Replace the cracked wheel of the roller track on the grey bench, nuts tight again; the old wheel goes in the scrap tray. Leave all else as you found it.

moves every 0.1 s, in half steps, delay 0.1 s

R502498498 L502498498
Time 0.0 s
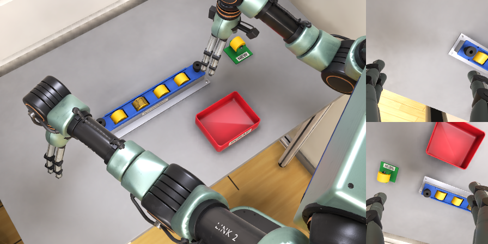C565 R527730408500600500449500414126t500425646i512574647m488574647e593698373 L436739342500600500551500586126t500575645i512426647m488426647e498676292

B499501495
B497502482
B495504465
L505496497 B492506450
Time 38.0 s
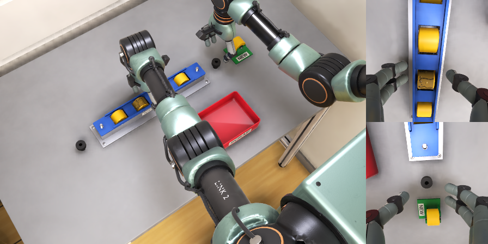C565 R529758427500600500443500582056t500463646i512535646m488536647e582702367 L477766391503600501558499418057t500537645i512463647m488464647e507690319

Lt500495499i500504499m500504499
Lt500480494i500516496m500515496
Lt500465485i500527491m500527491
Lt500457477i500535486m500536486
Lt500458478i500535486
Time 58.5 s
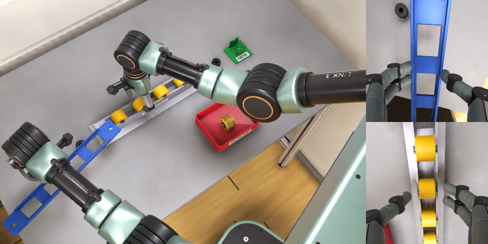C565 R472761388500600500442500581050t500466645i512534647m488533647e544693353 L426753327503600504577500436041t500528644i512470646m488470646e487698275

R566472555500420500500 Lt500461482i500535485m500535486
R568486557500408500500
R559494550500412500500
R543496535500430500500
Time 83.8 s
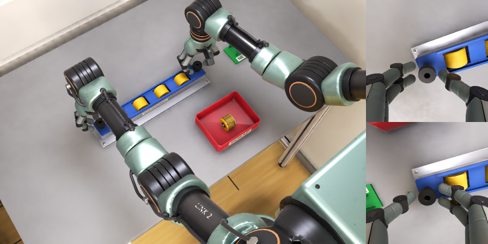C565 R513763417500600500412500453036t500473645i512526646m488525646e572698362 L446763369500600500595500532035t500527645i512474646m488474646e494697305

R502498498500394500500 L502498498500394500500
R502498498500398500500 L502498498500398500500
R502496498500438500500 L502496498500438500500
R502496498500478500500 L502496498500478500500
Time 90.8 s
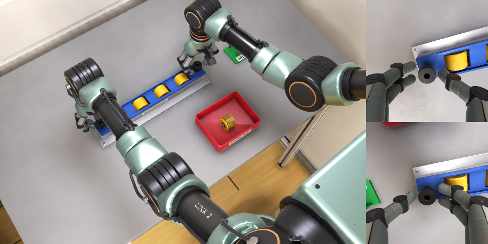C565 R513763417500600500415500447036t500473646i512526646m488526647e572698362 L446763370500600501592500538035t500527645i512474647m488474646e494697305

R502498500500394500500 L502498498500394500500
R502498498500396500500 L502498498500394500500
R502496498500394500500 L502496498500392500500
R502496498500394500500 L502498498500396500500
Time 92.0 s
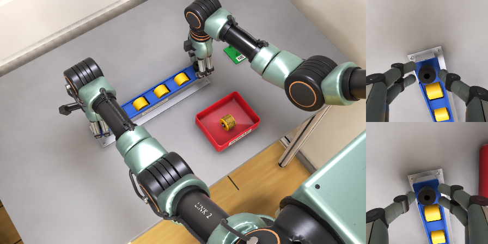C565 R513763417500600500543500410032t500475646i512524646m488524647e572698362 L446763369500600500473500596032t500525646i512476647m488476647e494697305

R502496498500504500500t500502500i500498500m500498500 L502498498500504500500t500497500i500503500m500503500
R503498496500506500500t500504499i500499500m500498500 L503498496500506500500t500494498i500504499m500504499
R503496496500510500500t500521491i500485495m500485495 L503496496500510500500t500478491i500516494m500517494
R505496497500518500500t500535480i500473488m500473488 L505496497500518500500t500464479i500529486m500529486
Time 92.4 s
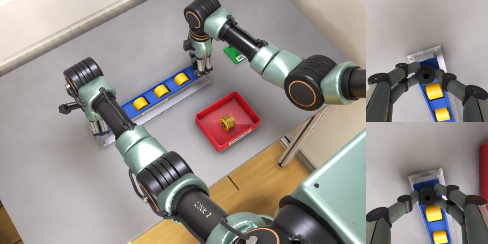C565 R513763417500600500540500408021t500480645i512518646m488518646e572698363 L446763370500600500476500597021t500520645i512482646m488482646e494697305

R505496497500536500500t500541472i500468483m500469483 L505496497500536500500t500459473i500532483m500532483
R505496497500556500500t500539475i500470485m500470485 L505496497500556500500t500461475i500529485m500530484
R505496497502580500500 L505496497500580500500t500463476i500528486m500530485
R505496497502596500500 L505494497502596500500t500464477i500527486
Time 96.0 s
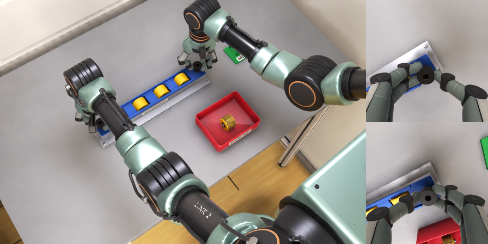C565 R513764417500600500598500520016t500483644i512516645m488516645e572698362 L446764369500600500400500497016t500518644i512485646m488483646e493697305

R504496499500582500500
R504496499500564500500
hold
R504496499500506502500
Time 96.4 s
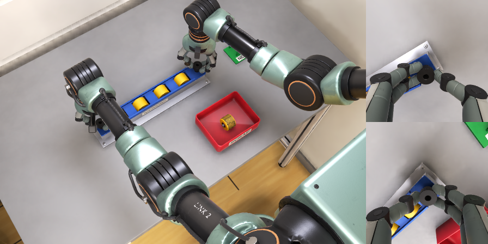C565 R513764417501600500598499481016t500483644i512516645m488516645e572697363 L446764369500600500400500497016t500518644i512485646m488483646e494697305

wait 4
R504494499
hold
hold
R504492499t500520491i500484494m500484494 Lt500481492i500514494m500515494
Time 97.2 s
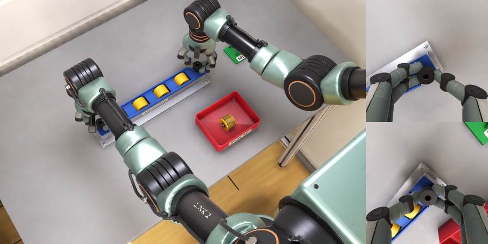C565 R513764417500600500598500481017t500482644i512516645m488516645e572698363 L446764369500600500400500497016t500518644i512485646m488483646e494697305

Rt500499500i500499500m500499500 L504492501t500499500i500501500m500501500
Rt500499500i500501500m500501500 Lt500501500i500499500m500499500
Rt500498500i500503500m500502500 Lt500502500i500498500m500498500
Rt500498499i500504499m500503499 Lt500503499i500497499m500497499
R504496499t500493500i500509500m500509500 Lt500507500i500491500m500491500
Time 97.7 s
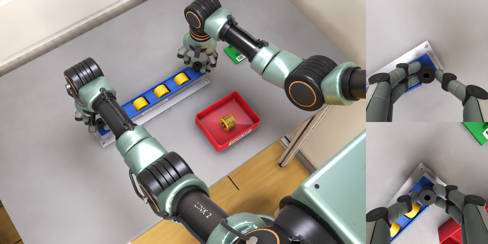C565 R513763417500600500598500480022t500479645i512518646m488519646e572698363 L446763369500600500400500497022t500521645i512482646m488481646e494697305

R504492499t500482500i500517500m500517500 L502490498t500518500i500480500m500483501
R502484498t500478501i500522501m500521501 L503482496t500521501i500476501m500479501
R503468496t500484501 L503468496i500483500m500484500
R503452496m500510500 L503454496i500492500
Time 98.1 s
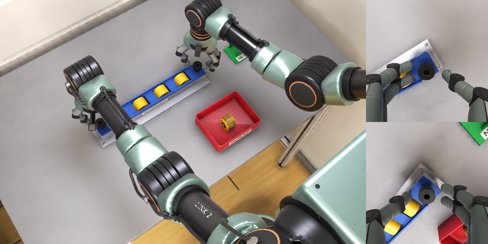C565 R513761417500600500598500480053t500464645i512533646m488533646e572698362 L446761370500600500400500498054t500536645i512465647m488467647e494697305

R503438496t500498500 L503440496m500496500
R502434498m500502500 L503434496
R502442498 L502440498
R502458498498500500500 L502458498
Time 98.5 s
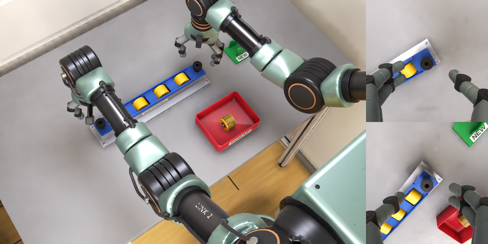C565 R513750417500600500598500480070t500456646i512542646m488543647e571698361 L446750369500600500400500498070t500544646i512457647m488458647e494697305

R500478498 L502478498
R500492500
R502498498
hold
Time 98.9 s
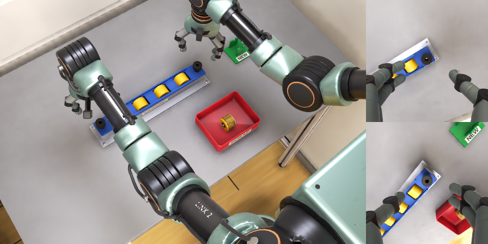C565 R513745417500600499598500480070t500456646i512543646m488543647e570697362 L446744369500600500400500498070t500544646i512457647m488457647e494696306

hold
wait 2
R500500498 L502500498
hold
hold
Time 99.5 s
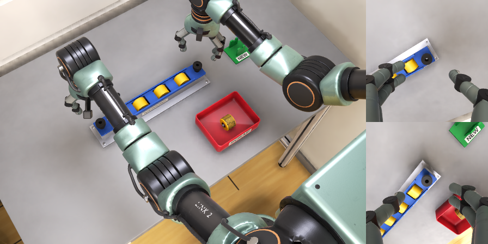C565 R513745417500600499598500480070t500456646i512543646m488543647e570697362 L446744369500600500400500498070t500544646i512457647m488457647e494696306

hold
hold
hold
hold
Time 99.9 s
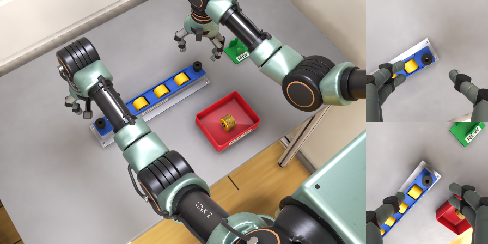C565 R513745417500600499598500480070t500456646i512543646m488543647e570697362 L446745369500600500400500498070t500544646i512457647m488457647e494696306

hold
hold
hold
hold
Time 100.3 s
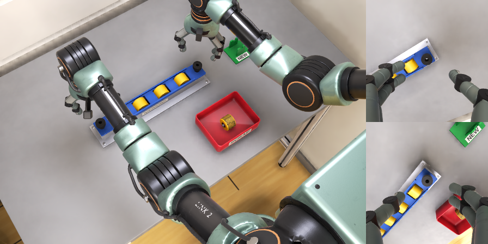C565 R513745417500600499598500480070t500456646i512543646m488543647e570697362 L446745369500600500400500498070t500544646i512457647m488457647e494696306

done
